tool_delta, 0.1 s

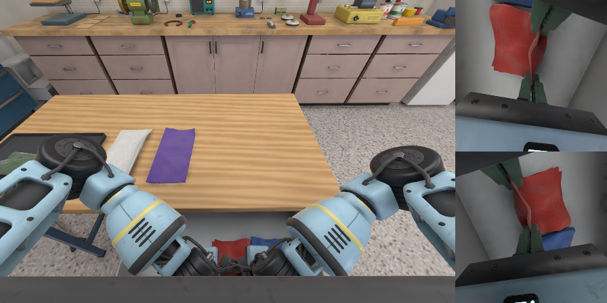R 52 594 73, -19 97 16, 2 -16 99, 4. L -38 593 67, 11 99 13, 0 13 -99, 4. Base. Head 0 49. Camera 1355, 0 75 66, 100 0 0

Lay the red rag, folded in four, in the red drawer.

R499493503504500501496 L500507502496500500496 B500500500
